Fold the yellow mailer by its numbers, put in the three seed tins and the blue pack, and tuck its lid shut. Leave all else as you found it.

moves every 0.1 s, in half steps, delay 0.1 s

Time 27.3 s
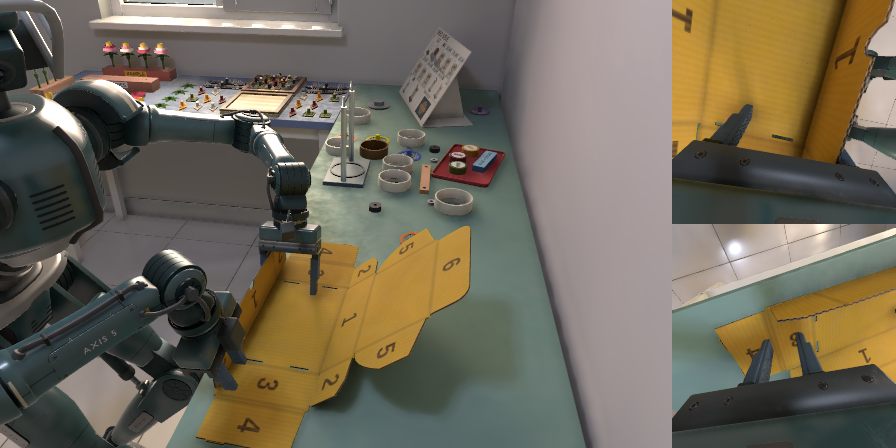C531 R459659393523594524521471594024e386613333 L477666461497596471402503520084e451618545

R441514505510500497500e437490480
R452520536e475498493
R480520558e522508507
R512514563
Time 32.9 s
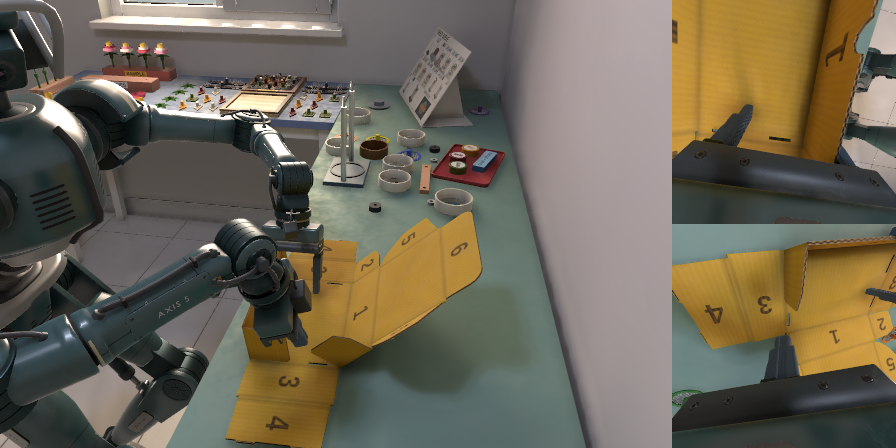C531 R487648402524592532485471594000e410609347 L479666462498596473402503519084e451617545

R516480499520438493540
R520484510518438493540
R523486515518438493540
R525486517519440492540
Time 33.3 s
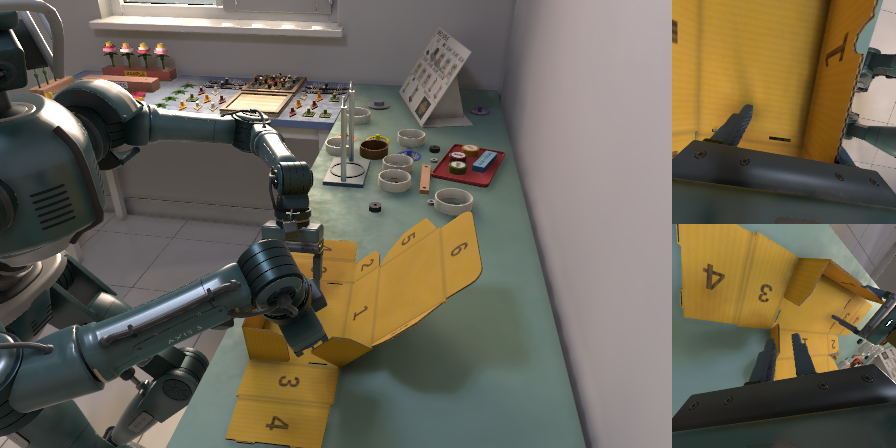C531 R490643402508584553443460572032e417610354 L479666462498596473402503519084e451617545

R523486515519442492534
R519492515515450494500
R515500517512460494500
R513502515511464496500
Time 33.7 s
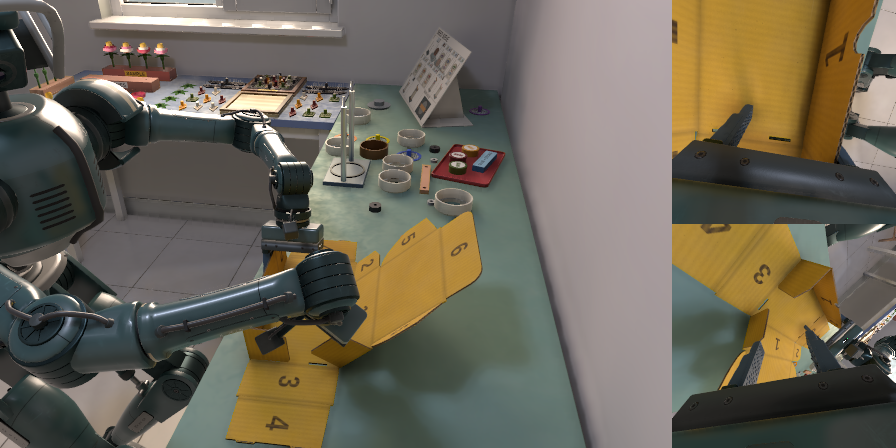C531 R494640406488576564418456538068e428607369 L479666462498596473402503519084e451617545

R505520526510472497500
R491556551504484498500
R486564547501492498500
R493532522
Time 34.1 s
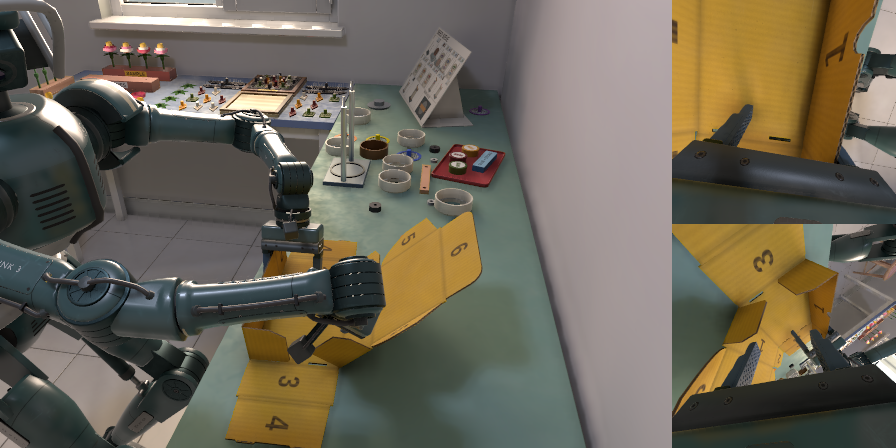C531 R494645413478573565413456520070e431609377 L479666462498596473402503519084e451617545

R499508504
R503502500
hold
hold
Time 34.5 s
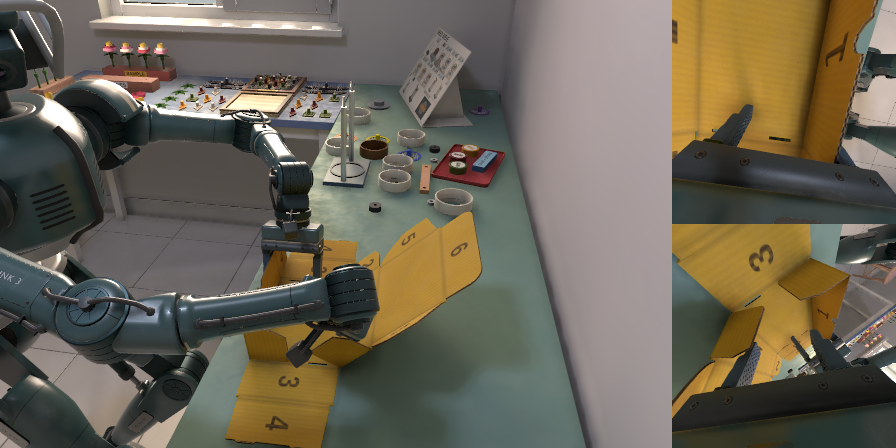C531 R492649416478573565412457519070e430612376 L479666462498596473402503519084e451617545

R501502498
hold
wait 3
R504504498
hold
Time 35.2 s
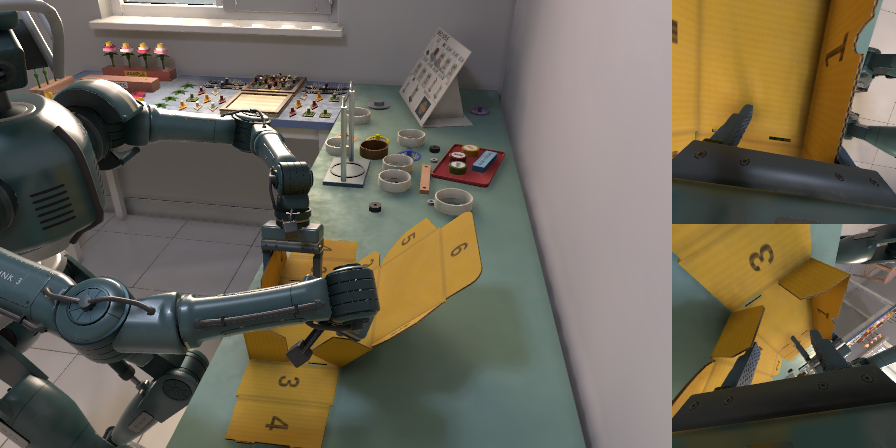C531 R492649416478573565412457519070e430612376 L479666462498596473402503519084e451617545

hold
hold
R506516512500496500500
R512530524502492501500 L491528495
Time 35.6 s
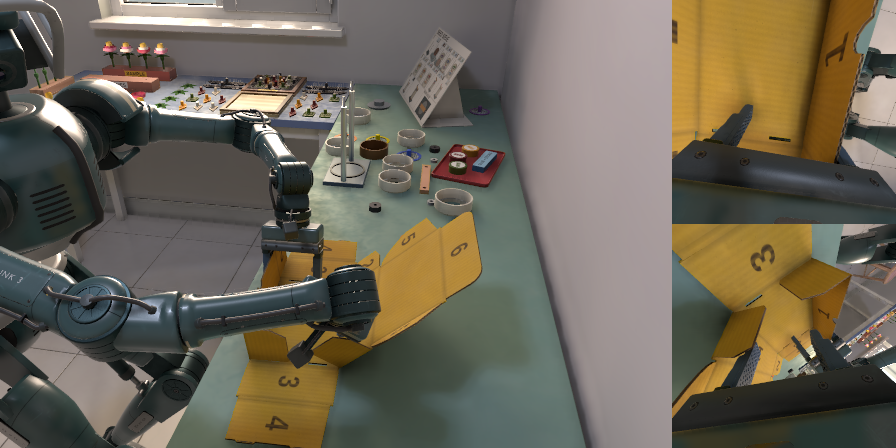C531 R493651417477573565412457518070e431612378 L479666462498596473402503519084e451617545

R515536529502492501500
R514532528500492500500 L490530497
R507524520
Re506492528
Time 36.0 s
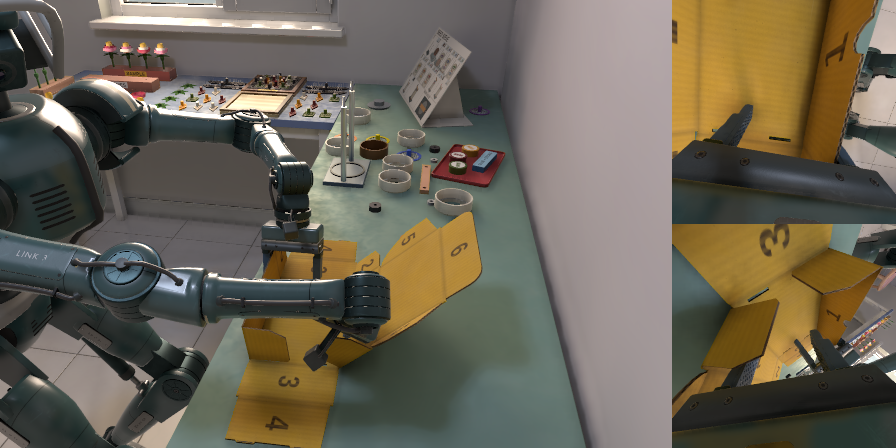C531 R495657423473572564411456513070e435609394 L479666462498596472402503519083e451617545

hold
hold
hold
R499510502500498497500 L488534496501498508500
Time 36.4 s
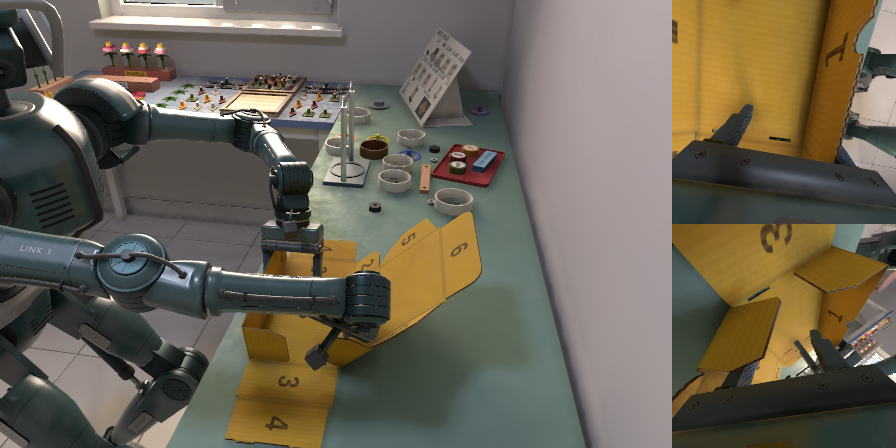C531 R495657423474573564411456513070e435608395 L479666462498596472402503519083e451617545

R491518505499498494500 L485536496
R485520506498498493500e477538425 L484538498501498511500
R485518509498498493500 L482540497
R485520509499500494500 L480542497503498512500
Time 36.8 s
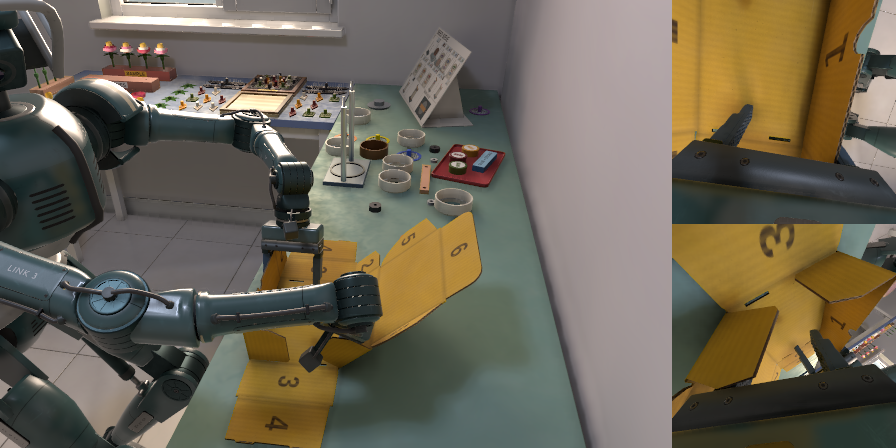C531 R492660424477575562408462512070e431616381 L478666462498596472402503519083e451618545

R482526507500500487500
R475530506498500476500 L481544498
R472532506500500477500
R471534505502500481500
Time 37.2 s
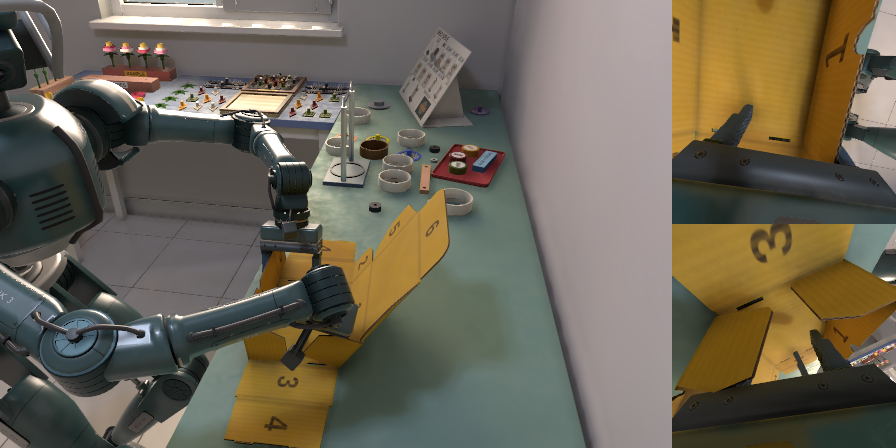C531 R487662425490580559403479513070e424621367 L478666462498596472402503518083e451618545

R472536506502500484500
R474536505503498487500
R486534502503498490500
R497538500502500494500
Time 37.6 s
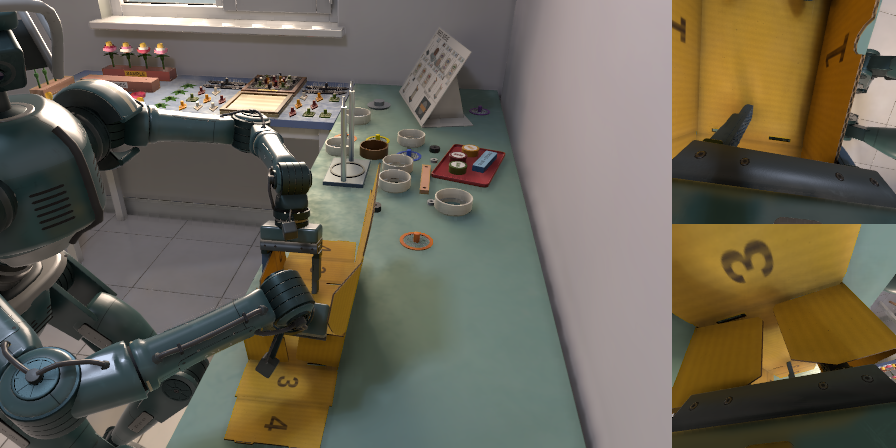C531 R482666426500581558401492512070e417625360 L478666462498596472402503518083e451618545

R501534498
hold
hold
hold
hold
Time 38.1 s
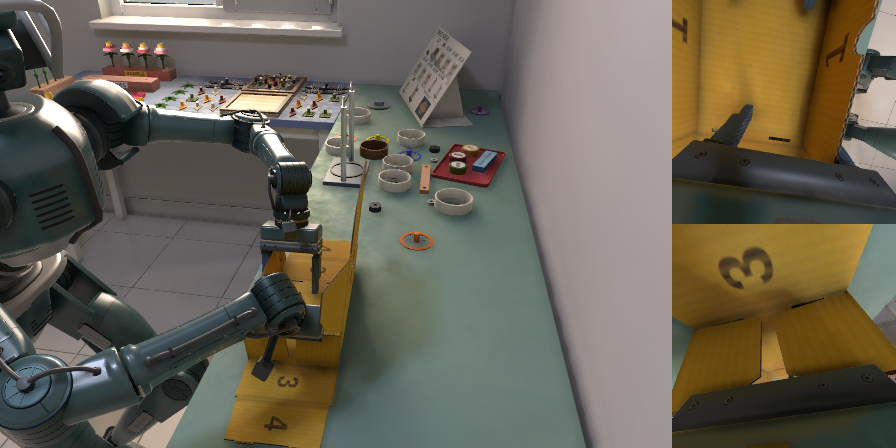C531 R482668426504582557401496513070e415627358 L478666462498596472402503518083e451618545

R500528500e499508504 L496518505502494514500
R500530500e499506504 L507488508502488514500
L511440509504488511500
R498530499 L508396506501496506500
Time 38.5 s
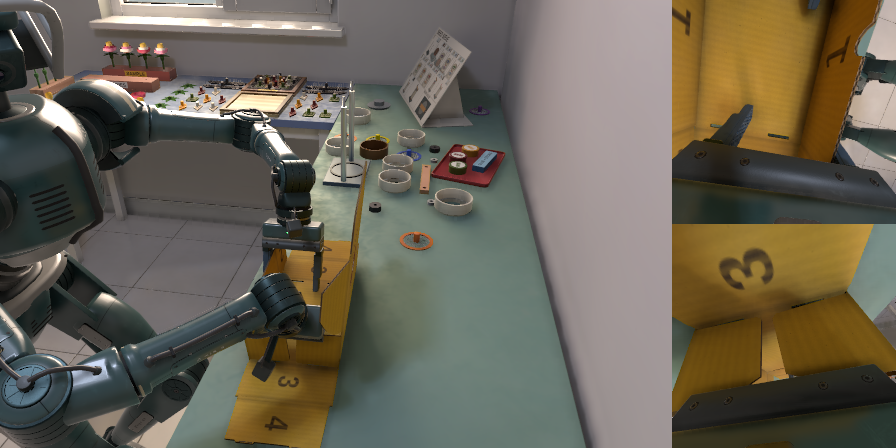C531 R483668426505582557401497513070e416626358 L479661463495596473401498513083e451615545

L503402520498516496500
L501432538498536486460
L501470554497552480460
L501498561497560478460
